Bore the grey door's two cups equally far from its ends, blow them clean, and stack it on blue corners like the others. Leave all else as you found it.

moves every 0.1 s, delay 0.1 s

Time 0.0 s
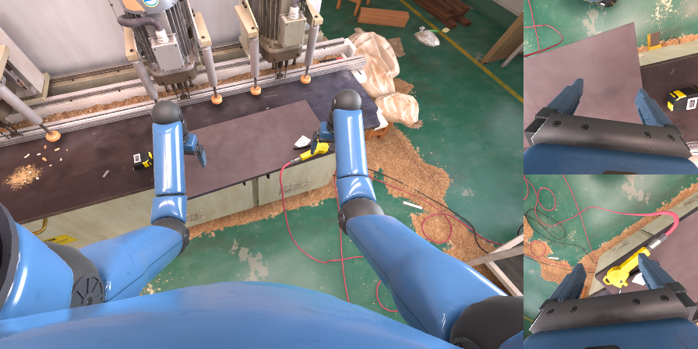C560 R557682377500600500401500511094e555634298 L436682367500600500401500511094e443646291 E506560

hold
R500497500 L500497500
R500490500e500491500 L500490500e500491500
R500481500e500482500 L500481500e500482500
R500477500e500478500 L500477499e500478500
R500477499e500479500 L500477499e500479500
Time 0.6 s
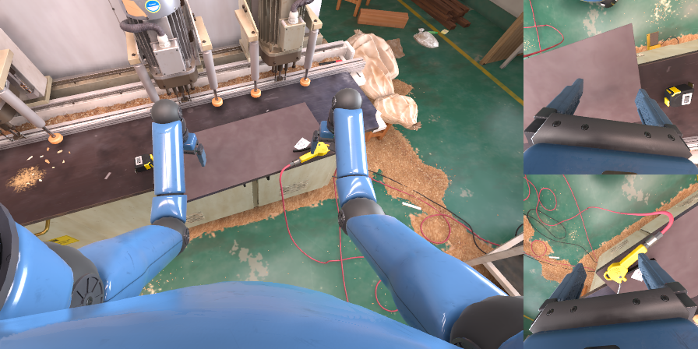C560 R557681377500600500401500511094e555635298 L436681367500600500401500511094e443647291 E506560

R500479499e500480500 L500480499e500480500
R500485500e500482499 L500486500e500482499
Re500490499 L500494500e500490499
hold
hold
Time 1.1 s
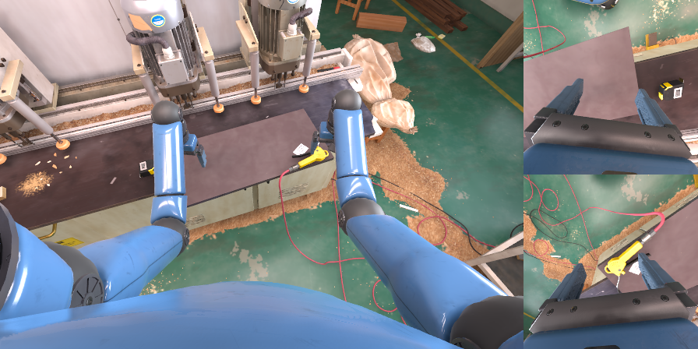C560 R557682377500600500401500511094e555634298 L436682367500600500401500511094e443646291 E506560

R500499500
hold
R500500498500499500500 L500500498500501500496
R500501491500494500500 L498503489500505500500
R500503484500487500494 L497506479500508500490
R501506475500481500500 L496508472500511500500
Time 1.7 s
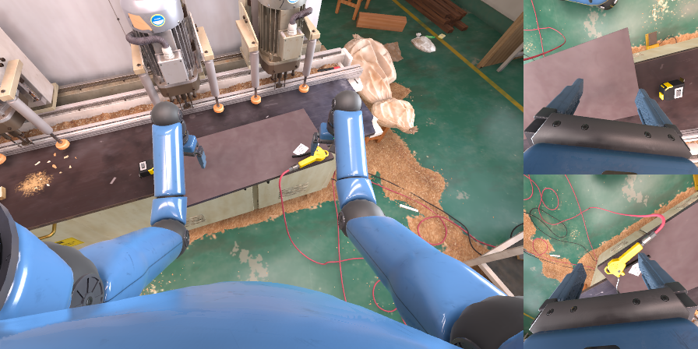C560 R557682376500600500400500507094e555635296 L436682365500600500401500515094e443647289 E506560

R501507469500476500490 L495509469500513500493
R501509464500472500500 L495510468500513500500
R501510462500470500488 L495510468500513500494
R502510462500469500500 L495510469500513500500
R502510462500469500496 L495510469500513500494
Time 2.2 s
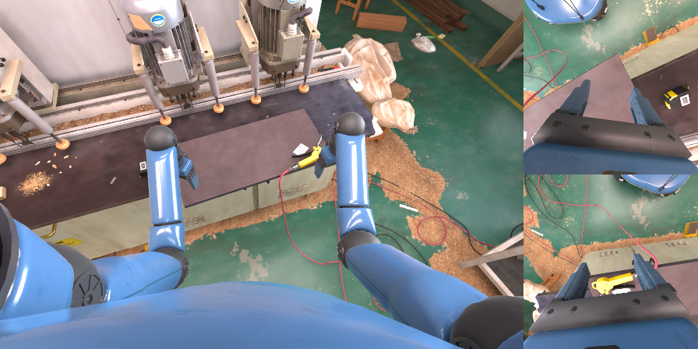C560 R558687357500600501411500455080e555647276 L433688347500600500408500540071e444653270 E506560

R501511462499469500500 L495510468500513500500
R501510462499469500496 L494510468500513500494
R501510461500469500500 L495510469500513501500
R501510461500469500495 L495510469500513501494
R501510462500470499500 L495510469499513500500
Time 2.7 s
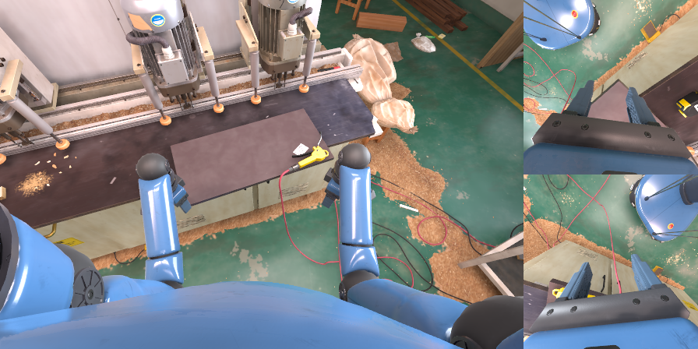C560 R558692337500600500447500415072e555653259 L430693331500600501420500560059e446655255 E506560

R502510463500471499497 L495510471499512500497
R501509467500473500500 L496508476500510500500
R501507473499477500500 L497505483500507500500
R501505480499484500500 L499502492500504500500
R501504487500489500500 L500501498
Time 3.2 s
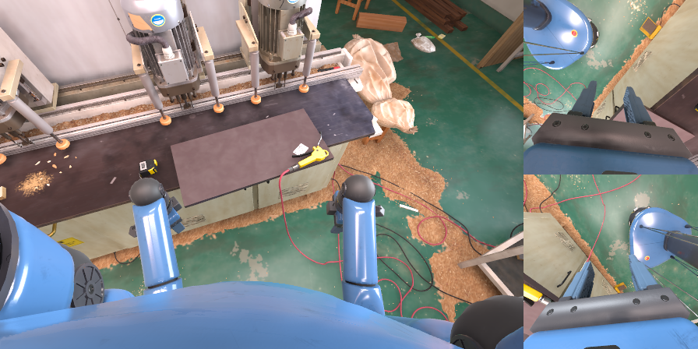C560 R559697318500600500497500400064e554655240 L428698317500600500434500575050e450654242 E506560

R500502494
hold
hold
hold
hold
B504498504
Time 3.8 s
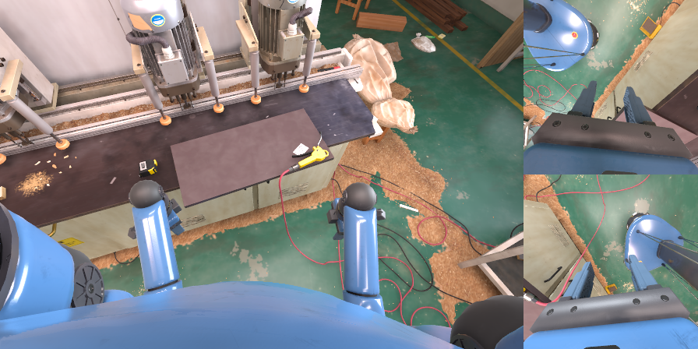C560 R559698315500600501507500400064e553654236 L428698316500600500435500576050e450654241 E506560

B509494510
B516490517
B521487522
B527484527
B531481532
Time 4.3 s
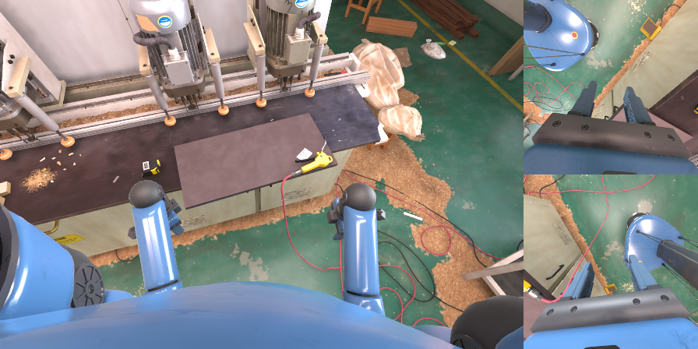C560 R559698315500600501507501400064e554655237 L428698317501600501435500576050e451654242 E506560

B535479537
B537478540
B539477542
B540477542
B540476542
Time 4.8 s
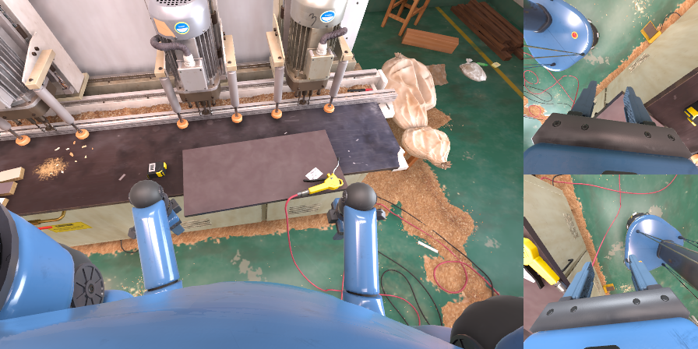C560 R559698315500600501507501400064e553654236 L428698317500600500435500576050e450654241 E506560

B539477541
B537478540
L499500499 B534480537
B530482532
B526484527
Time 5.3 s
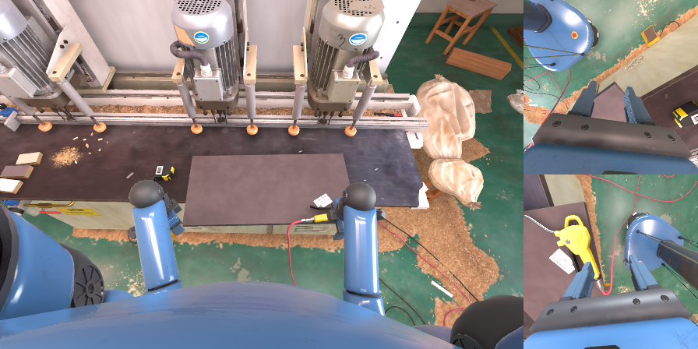C560 R559698314500600500507500400064e553654236 L428698316500600500435500576050e449654240 E506560

B521487523
B515491517
B509494510
hold
hold
